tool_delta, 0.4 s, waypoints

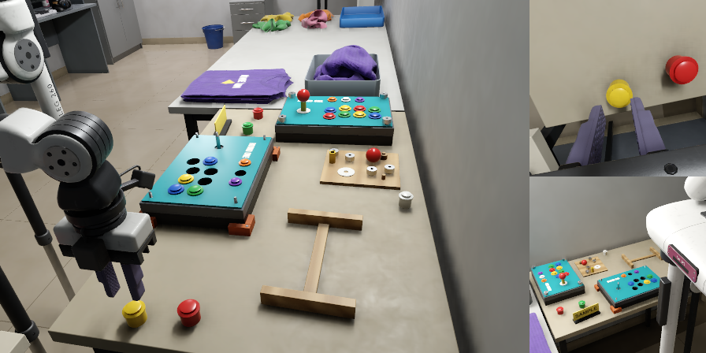R -226 411 390, -1 100 -1, 98 1 -21, 29. Base. Camera 480, -4 52 85, 100 7 0

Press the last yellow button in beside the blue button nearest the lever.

R502503530 B500500500
